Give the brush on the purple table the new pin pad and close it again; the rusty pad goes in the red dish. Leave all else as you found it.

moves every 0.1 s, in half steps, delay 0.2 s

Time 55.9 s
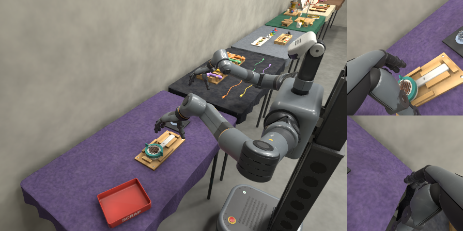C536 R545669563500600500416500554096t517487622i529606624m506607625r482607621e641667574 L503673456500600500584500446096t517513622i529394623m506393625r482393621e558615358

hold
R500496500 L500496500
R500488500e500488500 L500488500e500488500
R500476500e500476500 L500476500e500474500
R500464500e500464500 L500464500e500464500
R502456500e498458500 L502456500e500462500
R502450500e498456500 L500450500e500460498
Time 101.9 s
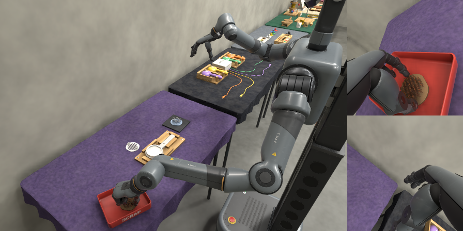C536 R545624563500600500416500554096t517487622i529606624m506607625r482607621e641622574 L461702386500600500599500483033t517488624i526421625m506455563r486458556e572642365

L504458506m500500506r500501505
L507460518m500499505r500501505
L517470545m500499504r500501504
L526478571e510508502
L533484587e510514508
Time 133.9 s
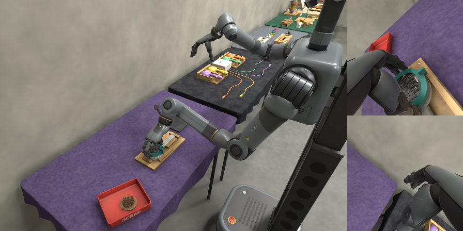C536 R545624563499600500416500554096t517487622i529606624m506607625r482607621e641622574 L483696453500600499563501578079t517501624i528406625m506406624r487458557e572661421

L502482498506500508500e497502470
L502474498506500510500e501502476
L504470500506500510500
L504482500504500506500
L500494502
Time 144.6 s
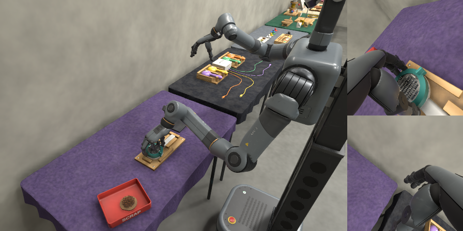C536 R545624563500600500416500554096t517487622i529606624m506607625r482607621e641622574 L483696454500600500588500547078t516499624i528405625m506405624r487460559e566658398

L500506496500580500500
L500506496500592500500r500499499
L500506494500598500500
L500506494500602500500e474426419
L500506496500600500500
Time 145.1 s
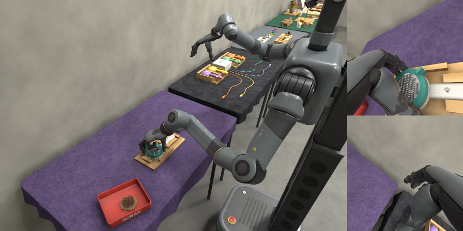C536 R545624563499600500416500554096t517487622i529606624m506607625r482607621e641622574 L483697453500600499597500474078t516499624i528405625m506405624r487458557e565648378

L500506496502596500500
L500506494502592498500
L498506494500588498500e442430498
L496506494500586500500
L496506496500588500500
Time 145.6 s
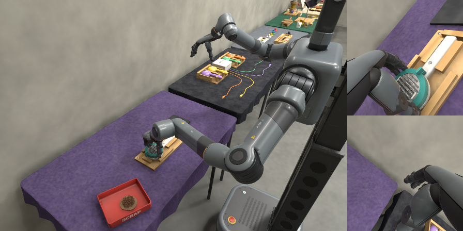C536 R545624563499600500416500554096t517487622i529606624m506607625r482607621e641622574 L483697452500600499541499409078t516499624i528405625m506405624r487458557e551626368

L496506498500590500500t504461496r500499499
L496506498500594498500
L496506498500598498500
L498506500500588498500
L498506500500572498500
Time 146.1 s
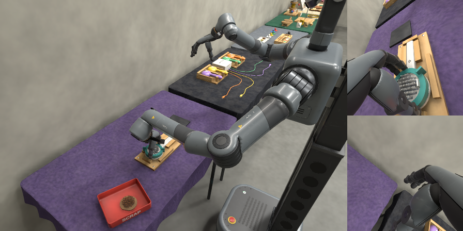C536 R545624563499600500416499554096t517487622i529606624m506607625r482607621e641622574 L482697452499600500457500410078t518499624i528405624m506404624r486457556e539626384

L498506500500554500500
L498506500500538500500
L500504498500520498500
hold
L500506498
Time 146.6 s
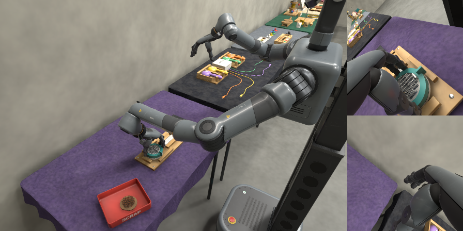C536 R545624563499600500416500554096t517487622i529606624m506607625r482607621e641622574 L482697452500600501422500437078t518499624i528405625m506405624r486457556e534626397

hold
Lt501470498i499516501m500516499
L500504498t500490501i500505501m500505500
L500502498t500501500i500499500m500499500
L500500498t500501500i500499500m500499500
L502496498t500501500i500498500m500498500
L502486498t500501500i500498500m500498500
L500476500500498500500t500505500i500495500m500495500r500501502
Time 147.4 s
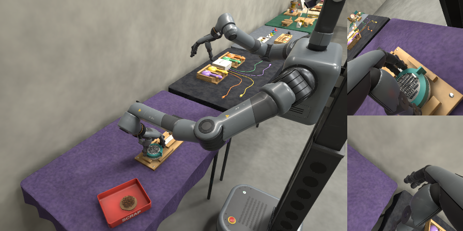C536 R545624563500600500416500554096t517487622i529606624m506607625r482607621e641622574 L482697452500600500422500437082t517501624i528403624m506403624r486457556e534626397

L500470500500490500500m500496500r500501505
L502472500500478500500i500498500m500498500r500501505
L500480500500456500500t500502499r500501505
L500488500500436500500t500501500r500501505e528494435
L500494500500414500500r500501505e538490419
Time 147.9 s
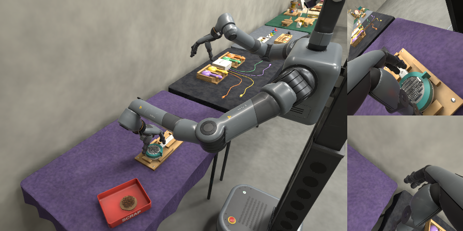C536 R545624563500600500416500554096t517487622i529606624m506607625r482607621e641622574 L482690452500600500431500428092t517507624i529398624m506398624r487458561e536624389

L502498500500400500500
L502500500502400500500
L502500502502406500500
L502500504502412500500e549518457
L502500504502412500500e559558478
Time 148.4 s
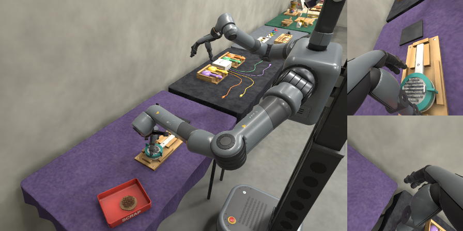C536 R545624563500600500416500554096t517487622i529606624m506607625r482607621e641622574 L482689452500600499499499400093t517508623i529398624m506398624r487459566e545621372

L502500502500408502500
L500500500500400502500e555584518
L500500502500394502500
L500502502500390502500
L498502502498394502500
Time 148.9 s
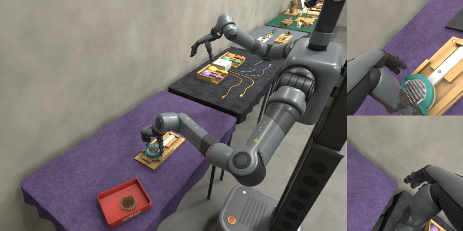C536 R545624563500600500416500554096t517487622i529606623m506607625r482607621e641622574 L483689453501600500576499435093t517508623i529398624m506398624r487459566e558634368

L500504500498410500500
L502510502498428500500e496534566
L502522502498450500500
L500528500498470500500
L500530500498486500500
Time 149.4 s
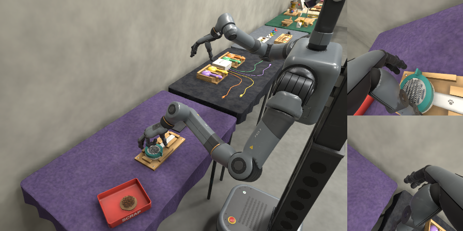C536 R545624563500600500416500554096t517487622i529606624m506607625r482607621e641622574 L483691453500600501598500522093t517508623i529398624m506398624r487459566e563653388

L500526500
hold
L502504500
hold
hold
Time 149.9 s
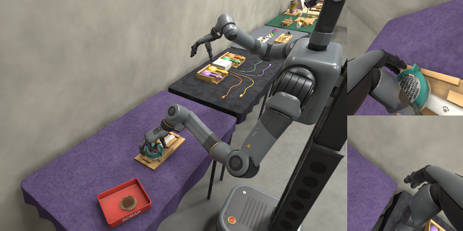C536 R545624563500600500416500554096t517487622i529606624m506607625r482607621e641622574 L483696453500600500595500531093t517508623i529398624m506398624r487459566e564654391

Lt500496500i500505500m500504500
Lt500495500i499506500m500505500
L500502500t500495500i499505500m500505500
Lt500496500i499505500m500505500
L500500500t499500500i500501500m500505500
Lt500499500i500501500m500501500
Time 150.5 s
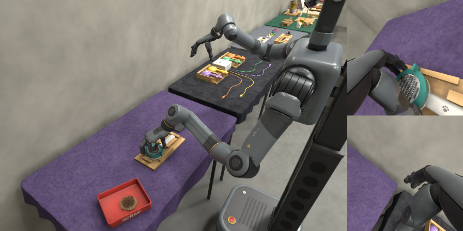C536 R545624563500600500416500554096t517487622i529606623m506607625r482607621e641622574 L483697453500600500595500531082t517503624i528405624m506404624r487459566e564654391

Lt500483501i499507501m500506500r500500499
Lt501467500i499515501m500513500r500500497
Lt502458497i498521501m500519499
L500502500500502500500r500500497
L500504500500508500500t503460496i498522500m500521498r500500497
L500504498500514500500
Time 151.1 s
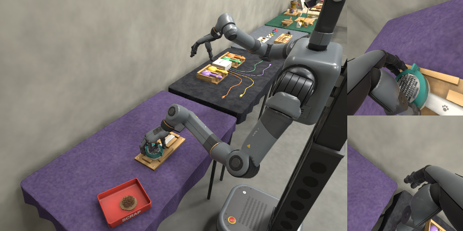C536 R545624563500600500416500554096t517487622i529606624m506607625r482607621e641622574 L483697453500600500595500531078t516500624i528406625m506405625r487459564e564654391

L502506498500524500500t504460496r500500497
L500506498500536500500
L500506498500552500500r500499497
L500506498500566500500e494462438
L500506498500578500500
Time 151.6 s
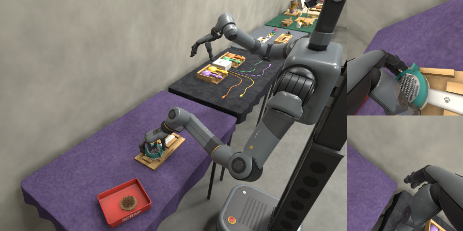C536 R545624563499600500416500554096t517487622i529606624m506607625r482607621e641622574 L483697453499600500600501502078t517500624i528406625m506405625r487459559e565651383

L500506498500584498500m500520498r500499498
L500504498500586500500
L502506498500588500500
L500506498500586498500
L500506496500582498500
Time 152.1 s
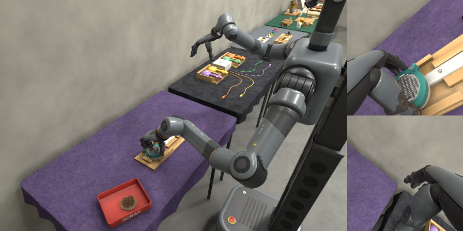C536 R545624563499600500416500554096t517487622i529606624m506607625r482607621e641622574 L483697453499600499573500432078t517500624i528406625m506406625r486458556e557633368

L498506496500580500500
L498506496500580500500
L498506496500582498500
L498506498500584498500
L498504498500586500500
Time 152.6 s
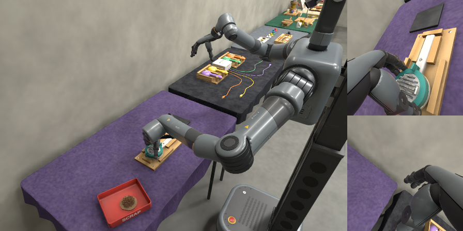C536 R545624563499600500416500554096t517487622i529606624m506607625r482607621e641622574 L483697452499600499506499400078t517500624i528406625m506405625r486458556e544621373

L498504498500588500500
L498506498500582498500
L498506498500574498500
L498504498500558500500
L498504498498542500500
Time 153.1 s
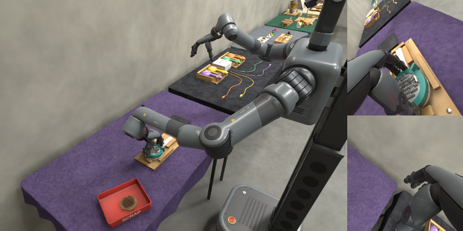C536 R545624563499600500416500554096t517487622i529606624m506607625r482607621e641622574 L482697452500600501440500420078t517500624i528406625m506405625r486458556e537625387

L498504498498526500500
hold
L500504498500504500500
hold
Lt500460496
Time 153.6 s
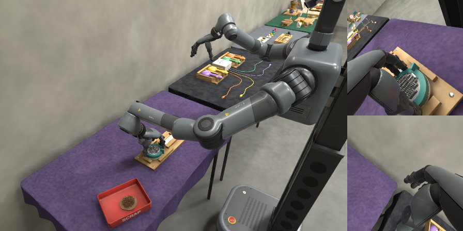C536 R545624563499600500416500554096t517487622i529606623m506607625r482607621e641622574 L482697452500600500422500438078t519500624i528406625m506406625r486458556e533624398

L500506496500506500500
L500506496500512500500
L500504498498518500500
L500504498498520500500
L500506496500522500500t499460496
L500506496500522500500
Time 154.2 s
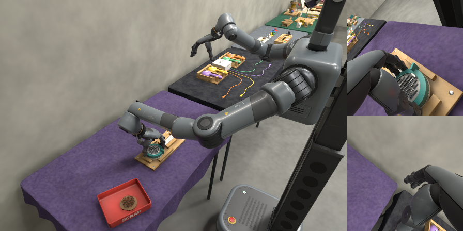C536 R545624563499600500416500554096t517487622i529606624m506607625r482607621e641622574 L482697452500600500418500443078t519500624i528406625m506406625r486458556e532624399

L500504496500520500500
L500506498500516500500
L500506496498514500500
L500504496498514500500t498460496i499522500
L500506496500512500500
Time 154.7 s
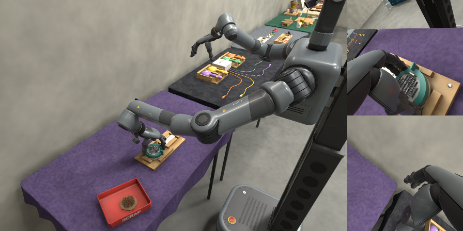C536 R545624563499600500416500554096t517487622i529606624m506607625r482607621e641622574 L482697452500600501410500457078t519500624i528406625m506406625r486458556e531624404

L500506496500510500500
hold
L500506498498508500500
hold
L500504496500508500500t497460495i499522500
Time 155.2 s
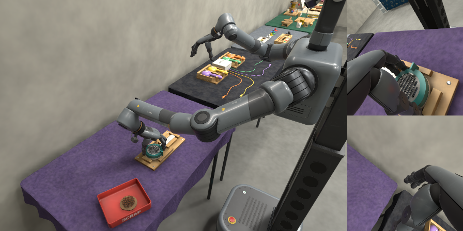C536 R545624563499600500416500554096t517487622i529606624m506607625r482607621e641622574 L482697452500600501408500461078t518500624i528406625m506405625r486458556e531624405

L500504496500508500500
L500506498500508500500
L500500500500500500500
hold
hold
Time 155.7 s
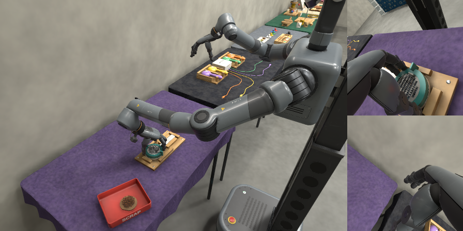C536 R545624563499600500416500554096t517487622i529606623m506607625r482607621e641622574 L482697452500600501407500464077t518499624i528406625m506405625r486458556e531624406

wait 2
Lt498464497i499520500m500518498
Lt499484501i500509501m500508500
L500500500t500501500i500499500m500500501
L500496500m500499500
L500480498t500501500i500498500m500498500
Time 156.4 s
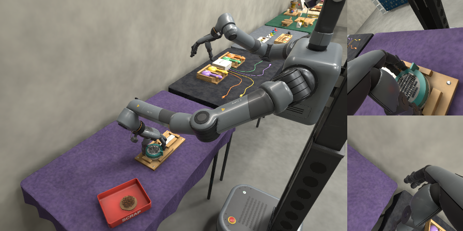C536 R545624563500600500416500554096t517487622i529606624m506607625r482607621e641622574 L482697452500600501407500462079t518500624i528405625m506405625r486458556e531624406

L500462498498500500500t499501500i500498500m500498499
L502444498498494500500t500503500i500497500m500497500
L504436500500482500500t500509499i501493500m500491500r500501504
L510428496502460500500t500510498i501492499m500491500r500502506
L522428491502442498500r500502507
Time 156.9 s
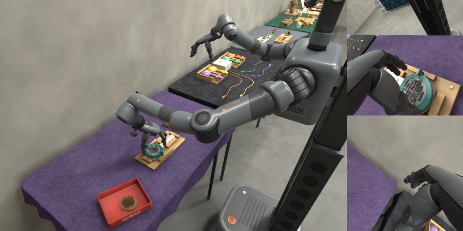C536 R545624563500600500416500554096t517487622i529606624m506607625r482607621e641622574 L482688452499600500409499460087t517504624i528401625m506401625r486458556e530621402

L538440485500436498500r500501506e537468391
L551456482500440498500r500500504
L546466485502460498500r500500503
L532474491502480498500
L516486496500492498500
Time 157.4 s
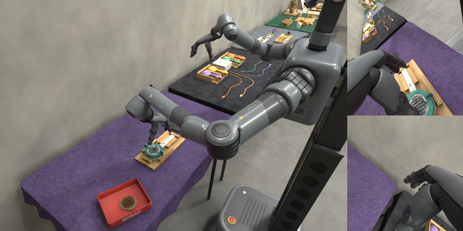C536 R545624563500600500416500554096t517487622i529606624m506607625r482607621e641622574 L492671449499600500441499419096t517513622i529394623m506393625r487460566e540612373

hold
hold
hold
hold
hold
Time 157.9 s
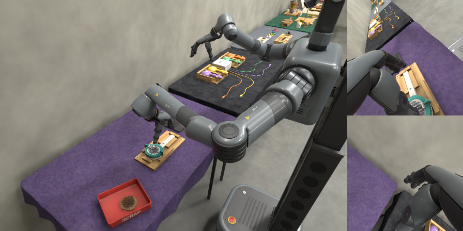C536 R545624563500600500416500554096t517487622i529606623m506607625r482607621e641622574 L494669448500600500444500417096t517513622i529394623m506393625r487460567e541611371

hold
hold
hold
hold
hold
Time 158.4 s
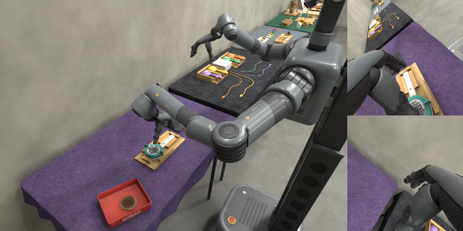C536 R545624563500600500416500554096t517487622i529606624m506607625r482607621e641622574 L494669448500600500444500417096t517513622i529394623m506393625r487460567e541611371

hold
hold
hold
hold
hold
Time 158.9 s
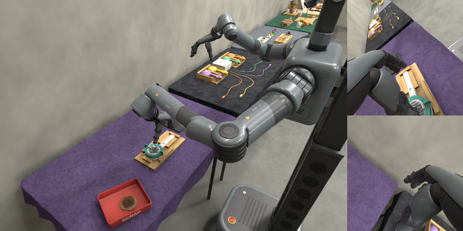C536 R545624563500600500416500554096t517487622i529606624m506607625r482607621e641622574 L494669448500600500444500417096t517513622i529394623m506393625r487460567e541611371

done
